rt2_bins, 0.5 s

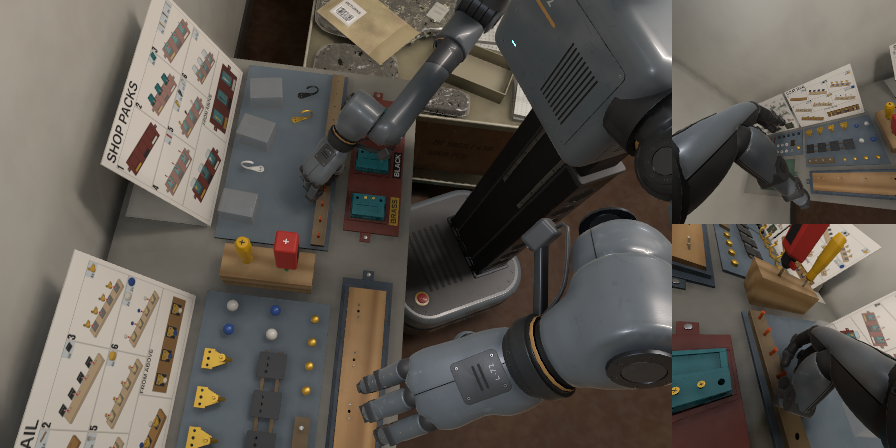R 429 -114 20, 0 0 -100, 95 32 0, 5, tips 17 31 107, 25 62 109, 6 44 75, -13 40 66. L 500 348 557, 0 0 -100, -100 0 0, 96, tips 17 13 122, 29 -106 123, 6 -107 125, -18 -107 121. Base. Camera 628 347 1097, -17 -32 -93, -94 34 6

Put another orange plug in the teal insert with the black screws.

0 128 128 126 128 128 128 255 128 132 128 128 125 128 128 128 128 128 128 128 128 128 128 128 128 128 0 128 128 128 128 128 128 128 128 128 128 128 128 128 128 128
